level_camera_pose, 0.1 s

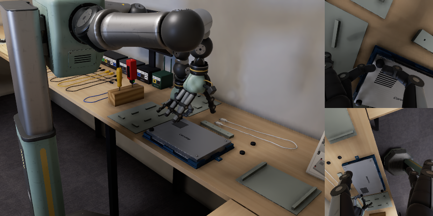R 127 501 1039, 0 100 -1, -87 0 -50, 126, tips 0 -74 145, 23 100 132, 0 73 147, -23 102 129. L 99 702 1428, 1 100 0, 89 -1 -46, 12, tips 0 16 129, 23 -103 129, 0 -14 130, -23 -103 129. Base. Camera 1532, 1 42 91, 100 -2 0
R532625510500600499413500450126t500500500i500500500m500500500r500500500 L525676607501600500589499454012t500500500i500500500m500500500r500500500 B500500500

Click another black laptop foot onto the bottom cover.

R532625510500600499413500450121t500506500i500503498m500494500 L524672607501600500589500454013
